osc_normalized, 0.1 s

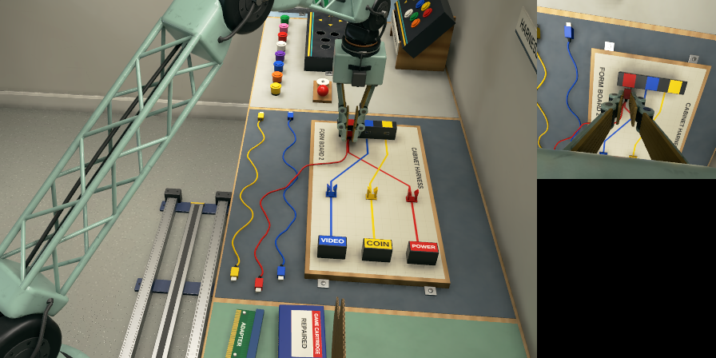R 806 -566 61, -1 0 -100, 0 -100 0, 14. Base. Camera -483 -445 978, 76 5 -65, 8 -100 1

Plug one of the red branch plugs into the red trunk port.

[0.019, 0.000, 0.002, 0.000, 0.000, 0.000, 1.00, 0.000, 0.000, 0.000]
